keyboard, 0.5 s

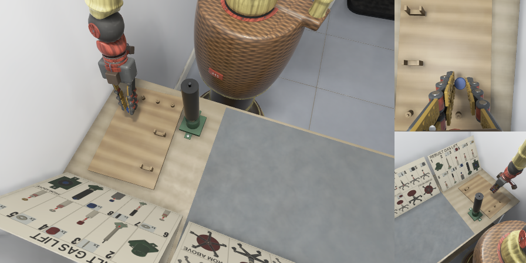R -243 662 389, -6 96 -26, -98 0 21, 20. Camera 752, -1 92 40, 100 1 0

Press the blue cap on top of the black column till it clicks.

> d57 r99 s13 q8 x20
